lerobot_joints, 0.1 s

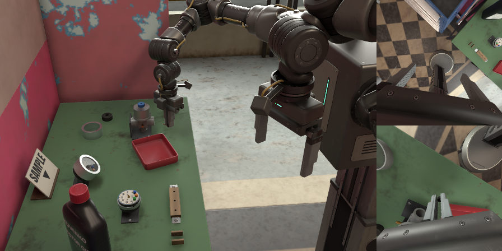R joints 93 62 -116 109 -67 -6 -79, 430 -441 52, 0 0 -100, -56 83 0, 9. L joints 159 43 -118 136 -70 49 -161, 330 280 418, 0 0 -100, 34 -94 0, 110. Torso joints 888. Base. Camera 618 833 862, -17 -82 -54, -98 21 -1
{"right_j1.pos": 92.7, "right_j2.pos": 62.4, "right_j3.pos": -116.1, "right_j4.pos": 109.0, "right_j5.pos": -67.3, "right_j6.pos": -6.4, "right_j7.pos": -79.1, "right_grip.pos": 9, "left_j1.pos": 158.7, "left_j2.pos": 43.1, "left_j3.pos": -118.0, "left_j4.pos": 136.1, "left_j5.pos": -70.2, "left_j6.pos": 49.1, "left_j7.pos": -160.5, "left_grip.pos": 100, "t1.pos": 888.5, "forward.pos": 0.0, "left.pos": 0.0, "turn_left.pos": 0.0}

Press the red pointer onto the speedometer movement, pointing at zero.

{"right_j1.pos": 91.0, "right_j2.pos": 56.9, "right_j3.pos": -112.4, "right_j4.pos": 111.7, "right_j5.pos": -69.8, "right_j6.pos": -7.3, "right_j7.pos": -47.2, "right_grip.pos": 0, "left_j1.pos": 158.7, "left_j2.pos": 43.0, "left_j3.pos": -118.0, "left_j4.pos": 136.1, "left_j5.pos": -70.2, "left_j6.pos": 49.1, "left_j7.pos": -160.5, "left_grip.pos": 100, "t1.pos": 888.6, "forward.pos": -0.1, "left.pos": 0.0, "turn_left.pos": 0.0}
